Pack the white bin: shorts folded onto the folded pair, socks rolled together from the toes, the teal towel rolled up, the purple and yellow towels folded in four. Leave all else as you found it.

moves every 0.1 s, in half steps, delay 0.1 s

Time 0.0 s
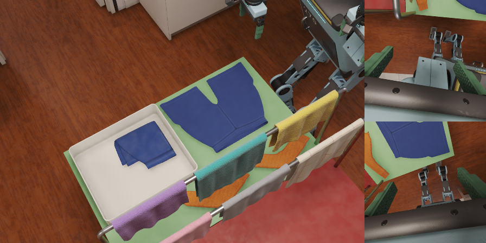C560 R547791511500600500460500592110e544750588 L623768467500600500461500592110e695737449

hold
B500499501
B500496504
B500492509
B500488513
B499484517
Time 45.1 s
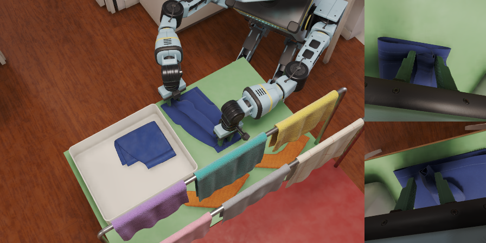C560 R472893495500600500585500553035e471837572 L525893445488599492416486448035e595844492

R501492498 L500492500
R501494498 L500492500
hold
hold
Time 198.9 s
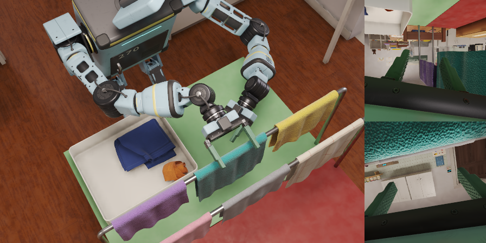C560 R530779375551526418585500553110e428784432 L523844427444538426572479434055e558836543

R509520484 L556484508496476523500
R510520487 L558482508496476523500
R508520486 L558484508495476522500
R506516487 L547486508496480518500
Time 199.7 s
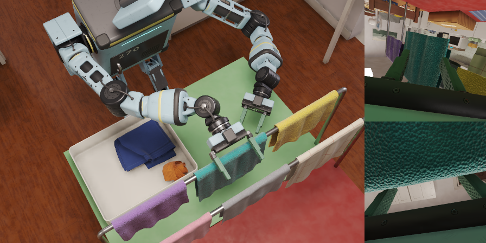C560 R534787370551526418585500553110e432787434 L543838430461521410592500460055e560837555

hold
hold
hold
R500504500
R499508502
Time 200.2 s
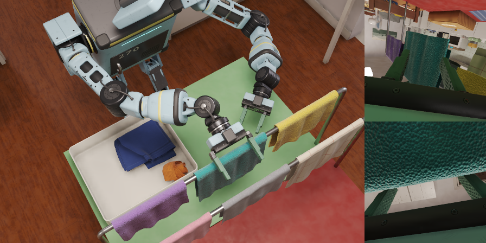C560 R534787370551526418585500553110e432787434 L543838430461521410592500461055e560838556

R499510502
R499510502
R498510504
R498512504
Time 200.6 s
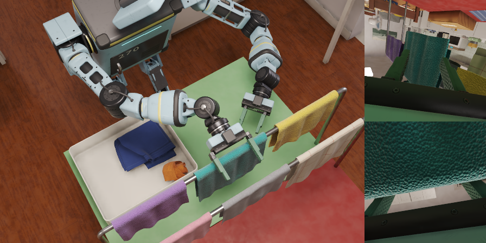C560 R533789370551526418585500553110e432788433 L543838430461521410592500460055e560838556

R499512502
R499512502
R497512501
R497512501
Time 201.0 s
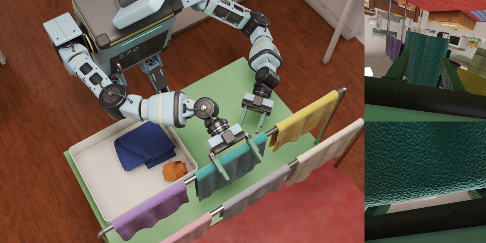C560 R533791371551526418585500553110e431790433 L543838430461521410592500460055e560838556

R499506502
R500500500
hold
hold
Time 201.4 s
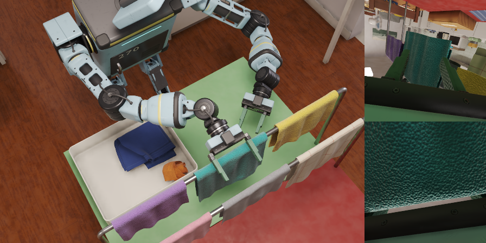C560 R533792371551526418585500552110e430790432 L543838430461521410592500460055e560838556

hold
hold
hold
hold
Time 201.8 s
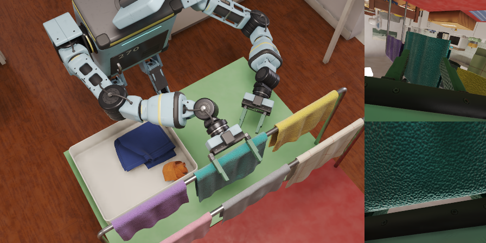C560 R533792371551526418585500553110e430790432 L543838430461521410592500460055e560838556

R500500500
hold
hold
hold
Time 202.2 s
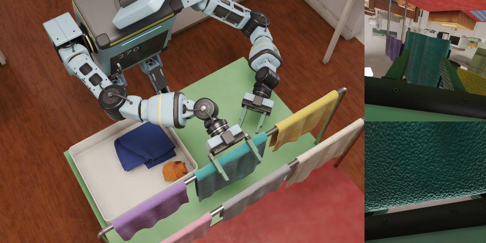C560 R533792371551526418585500553110e430790432 L543838430461521410592500460055e560838556

hold
hold
hold
hold
hold
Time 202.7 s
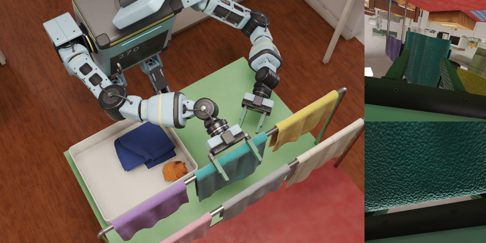C560 R533792371551526418585500553110e430790432 L543838430461521410592500460055e560838556

R499500502
R495498506
R492498512
R492496512
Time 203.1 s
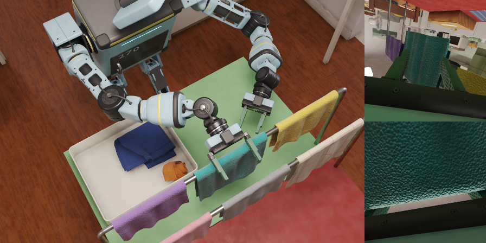C560 R532792372551526418585500553110e430790432 L543838430461521410592500460055e560838556

R492496512
R494498513
R492498512
R492498512
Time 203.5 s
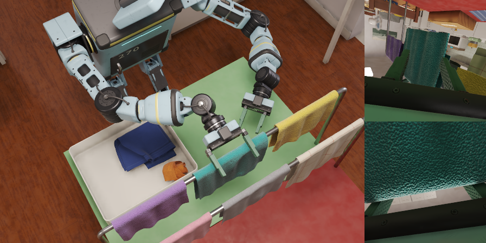C560 R531791374551526418585500553110e427790430 L543838430461521410592500460055e560838556

R492498512
R493496510
R494496513
R493498515
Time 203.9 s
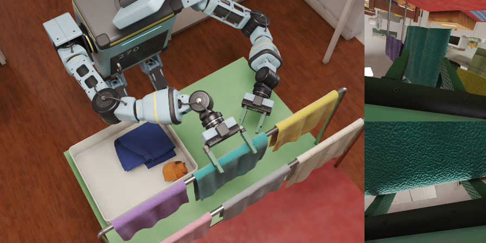C560 R529790377551526418585500552110e426790429 L543838430461521410592500460055e560838556

R492498512
R493496510
R493496510
R492498512
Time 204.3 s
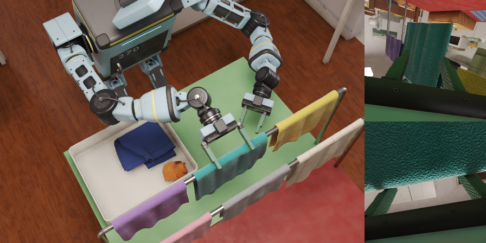C560 R528789379551526418585500553110e424790428 L543838430461521410592500460055e560838556

R493498510
hold
hold
hold
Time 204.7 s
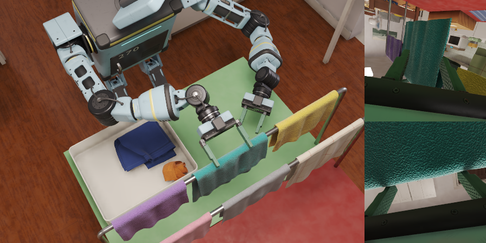C560 R526788381551526418585500553110e423790427 L543838430461521410592500460055e560838556

hold
hold
hold
hold
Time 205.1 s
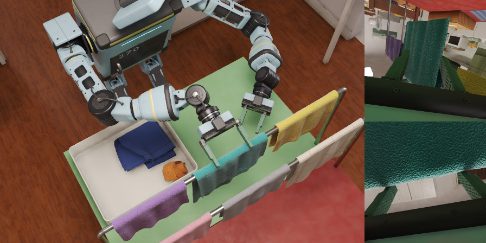C560 R526788381551526418585500553110e423790427 L543838430461521410592500460055e560838556

hold
hold
hold
hold
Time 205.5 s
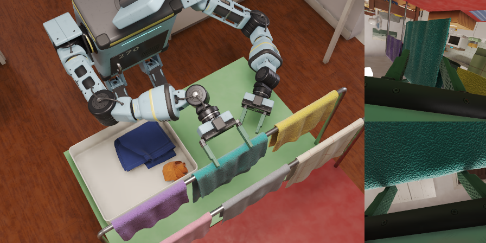C560 R526788381551526418585500553110e423790427 L543838430461521410592500460055e560838556

hold
hold
hold
hold
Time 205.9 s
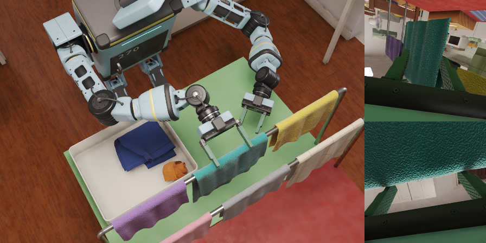C560 R526788381551526418585500553110e423790427 L543838430461521410592500460055e560838556

hold
hold
hold
hold
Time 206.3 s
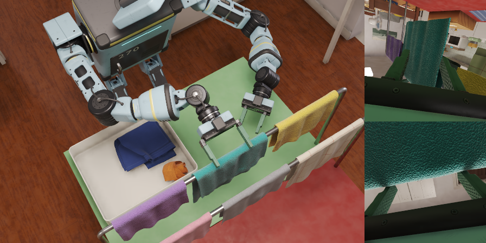C560 R526788381551526418585500553110e423790427 L543838430461521410592500460055e560838556

hold
hold
hold
hold
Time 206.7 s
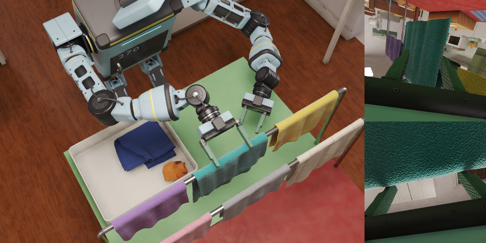C560 R526788381551526418585500553110e423790427 L543838430461521410592500460055e560838556

hold
hold
hold
R500486500500500500496
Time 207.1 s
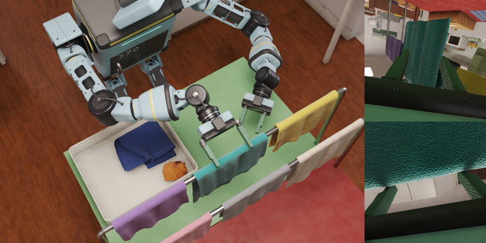C560 R526788381551526418585500553110e423790427 L543838430461521410592500460055e560838556

R494476504502498501490
R469482515505492504490
R441496524506488507481
R424502527506490505500
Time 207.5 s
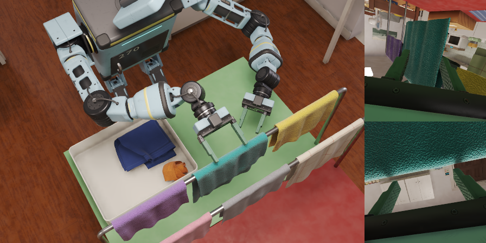C560 R522785383554528420583500556089e419788425 L543838430461521410592500460055e560838556

R421504530506492505490
R421504530506492505500
R421504530505492504493
R418504531505494502500
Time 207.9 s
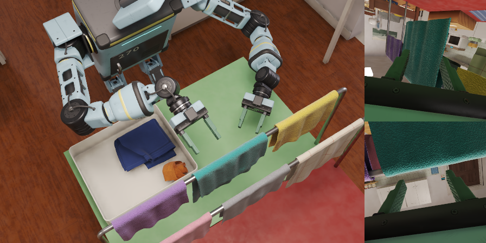C560 R505785390558533426579501562066e402789418 L543838430461521410592500460055e560838556

R418502531505494502493
R419502529505494504500
R421502528505496504497
R437504524503496503500
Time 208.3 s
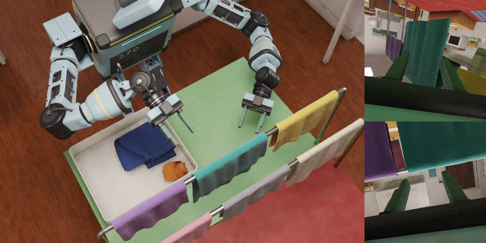C560 R487785396561536429576500565055e385790415 L543838430461521410592500460055e560838556

R455502517
R476502509502500501500
R493500501502500501500
hold
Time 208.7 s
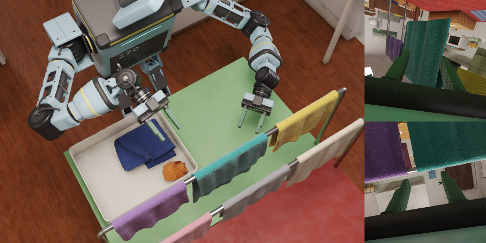C560 R478785400561537431575500566055e375791415 L543838430461521410592500460055e560838556

hold
R500502500 L500502500
R501516498e503516497 L500516500e495524498
R503536499502500501500e509542491 L500536500502500501500e491554496
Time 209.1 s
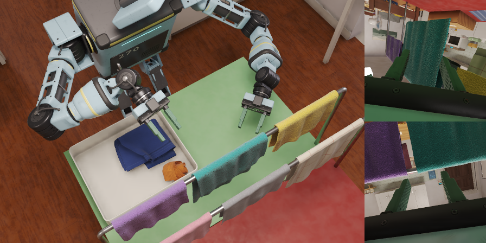C560 R479786399562538431575500567055e375791415 L543838430461521410592500461055e560838556

R503550497e512562488 L498552499e492572494
R503550499e512566488 L500550500e489576495
R499546502e509562489 L500546500e487572494
R499540502e508554493 L500540500e492562494
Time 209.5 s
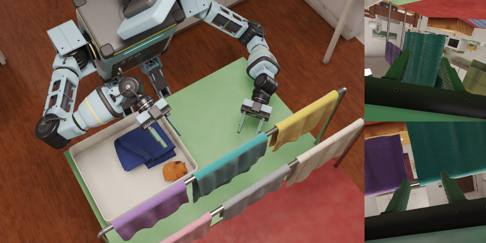C560 R479797399561539431575500566055e377803413 L543850430461522410592500460055e557852555

R499534502e508548493 L500534500e494558495
R499532502e508546493 L500530500e493558492
R499524502498500499500e510542493 L500524500e493556490
R499510502e509528495 Le493542490
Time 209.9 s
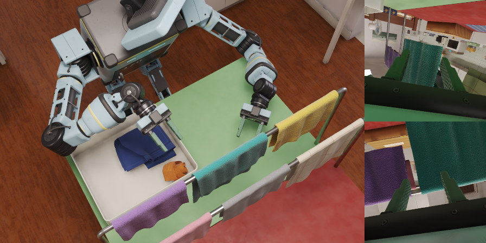C560 R479805399561538431575500566055e379814411 L543857430461521410592500460055e556866553

R499498502 L501498498498500499500
hold
L500502500
hold
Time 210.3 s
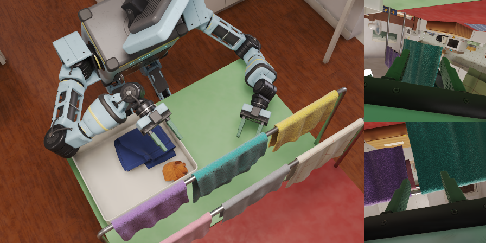C560 R478805400561538431575500566055e380817411 L543857430461521410592499460055e555871552

hold
hold
R500504500503500499500
R503510499508500497500
R503514497513502495500
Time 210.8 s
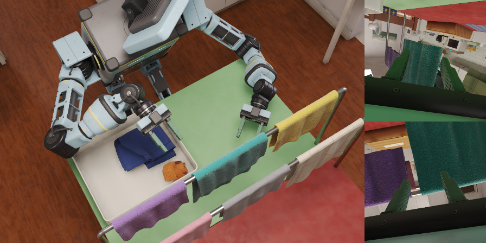C560 R479806399562539431575499566055e380817411 L543858430461521410592500460055e555871552

R505518498516504494500e500502500
R506524501521504492500e496498500
R506528501526506490500e496500500
R507534499532508488500e500510500
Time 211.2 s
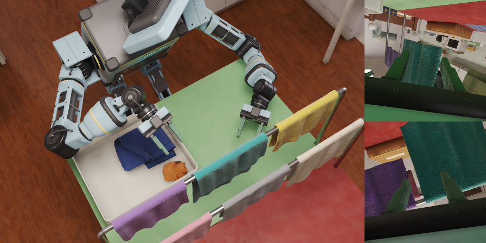C560 R480810399562545436576485563055e380818411 L543858430461521410592500460055e555871552

R507536499536510488500e500510500
R508540501541512486500e496506500
R507544503544514485500e496508500
R507546503549518485500e500512500
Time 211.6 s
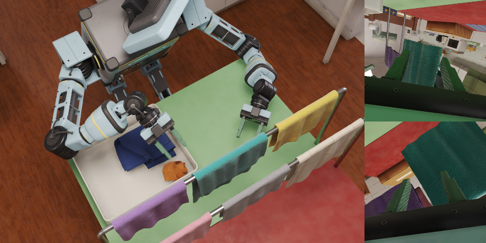C560 R482819399563556446578460549055e380820411 L543858430461521410592499460055e555871552

R506546505553520484500e496512500
R507546508558524484500e496510500
R507548510562528484500e496512500
R508548512565530483500e497514501
